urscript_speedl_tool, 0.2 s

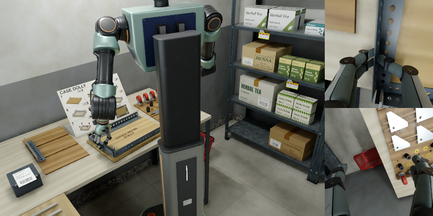R 110 674 1760, 0 100 0, -94 0 -35, 126, tips 0 -75 146, 12 74 147, -12 74 147. L -374 849 1231, -16 99 -1, 69 12 71, 0, tips 0 5 142, 12 -12 149, -12 -12 148. Base. Camera 895, -3 46 89, 100 6 0

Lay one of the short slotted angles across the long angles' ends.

speedl(in_tool([0.000, 0.000, 0.000, 0.00, 0.00, 0.00]), a=5) # right
rq_move(0) # right
set_thumb([0.000, 0.000, 0.000]) # right
set_index([0.000, 0.000, 0.000]) # right
set_middle([0.000, 0.000, 0.000]) # right
speedl(in_tool([0.000, 0.000, 0.000, 0.00, 0.00, 0.00]), a=5) # left
rq_move(222) # left
set_thumb([0.000, 0.058, 0.019]) # left
set_index([0.000, -0.017, -0.001]) # left
set_middle([0.000, -0.024, 0.000]) # left
set_base([0.000, 0.000, 0.00])
